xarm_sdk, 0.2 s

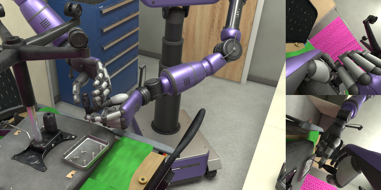R 529 -587 908, 89 -36 -28, 39 92 3, 48, tips 26 45 218, 37 119 219, 7 119 219, -22 120 213, -48 123 191. L 513 -574 844, -17 -98 -3, -98 17 12, 0, tips 22 -84 215, 28 -127 219, 12 -79 110, -18 -75 97, -39 -73 89. Camera 1647 -705 1605, -81 26 -52, 29 96 2
right.set_servo_cartesian([528.9, -586.9, 907.8, 173.8, 73.7, 151.2])
right.set_gripper_position(244)
right.move_thumb(26.4, 44.7, 217.9)
right.move_index(37.2, 119.2, 218.9)
right.move_middle(7.2, 118.8, 219.4)
right.move_ring(-21.5, 120.0, 212.8)
right.move_little(-48.3, 123.5, 191.3)
left.set_servo_cartesian([512.6, -574.5, 844.0, 105.5, -82.7, -25.5])
left.set_gripper_position(0)
left.move_thumb(22.0, -83.7, 214.7)
left.move_index(28.4, -127.4, 218.9)
left.move_middle(11.5, -78.6, 109.9)
left.move_ring(-17.6, -75.3, 97.4)
left.move_little(-39.0, -73.2, 89.0)

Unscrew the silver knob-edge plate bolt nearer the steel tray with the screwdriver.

right.set_servo_cartesian([527.6, -586.8, 907.6, 173.1, 74.7, 150.5])
right.move_thumb(26.1, 44.7, 217.9)
right.move_index(37.2, 119.3, 218.9)
right.move_middle(7.2, 118.9, 219.3)
right.move_ring(-21.5, 120.1, 212.8)
right.move_little(-48.2, 123.7, 191.3)
left.set_servo_cartesian([512.6, -574.4, 844.2, 105.5, -82.7, -25.4])
left.move_thumb(27.2, -107.4, 204.7)
left.move_index(30.0, -104.8, 214.6)
left.move_middle(11.0, -78.6, 109.8)
left.move_ring(-17.9, -75.2, 97.3)
left.move_little(-37.9, -72.4, 89.5)
